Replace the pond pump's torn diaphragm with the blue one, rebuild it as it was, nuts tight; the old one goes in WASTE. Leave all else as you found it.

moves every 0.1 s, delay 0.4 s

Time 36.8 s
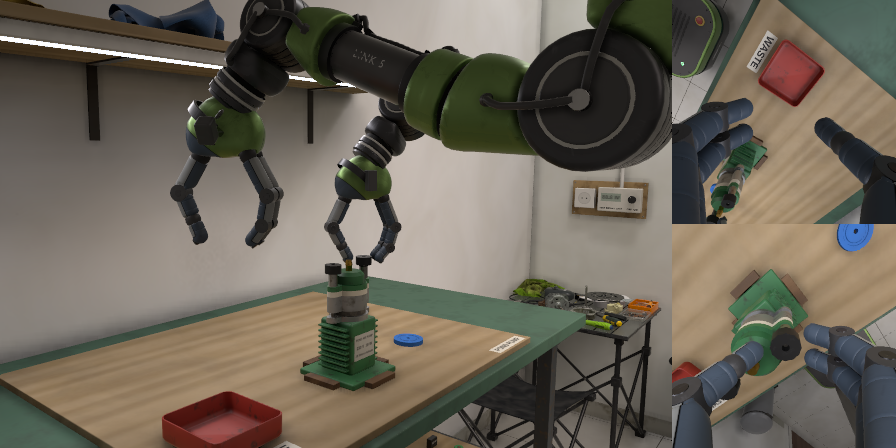C507 R512542486500600500598500522033t500474645i512524646m488524647e607485451 L469524422500600500402500519050t500534646i512467647m488467647e552492367

Rt500504500i500496500m500495500
R501499500500499501500
Rt500504500i500496500m500495500
Rt500504500i500496500m500495500
R502499500500499500500t500504500i500496500m500495500
R502499500500497500500t500504500i500496500m500495500
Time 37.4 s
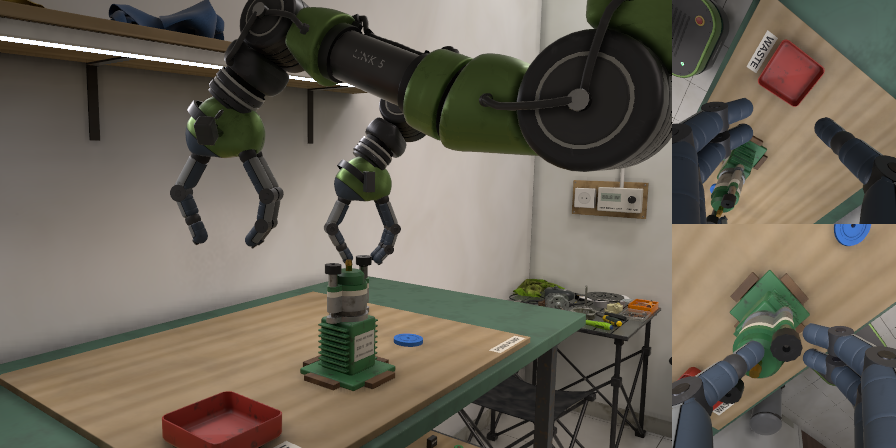C507 R512542486500600500598500520027t500477645i512522646m488521647e607485451 L469524422500600500402500519050t500534646i512467647m488467647e552492367

R501499500500488500500t500504500i500501500m500500499
R501499499500477500500t500500501i500499500m500499499
R501499499500458500500t500505498i500495498m500495498
R502499499500442500500t500510496i500491497m500490497
R502499499501430499500m500492498
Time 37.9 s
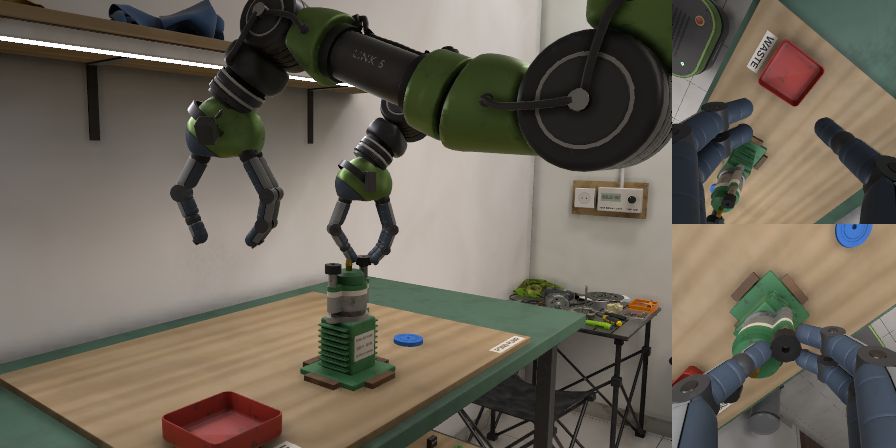C507 R513542487500600500597500523019t500482645i512518647m488516647e607485451 L469524422500600500402500519050t500534646i512467647m488467647e552492367

R501499499501425499500m500492498
R501499499502423499500t500511495m500492497
R502499499503422499500t500512495i500491498m500490497
R502499499503422500500t500513495i500491497m500490496
R502498499503421500500
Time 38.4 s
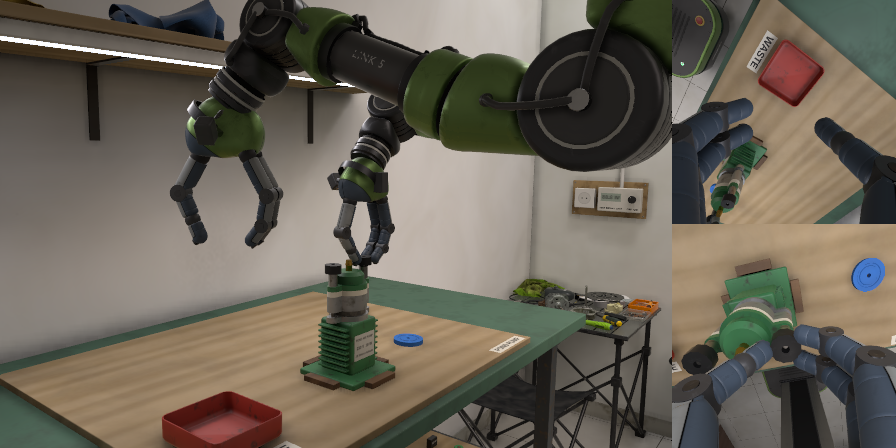C507 R513543486501600502559498581015t500483645i512516646m488514646e598478458 L469524422500600500402500519050t500534646i512467647m488467647e552492367

R502498499502421500500
R502498499501421500500
R502498500501422499500
R503498500500421499500
R502498500501421499500
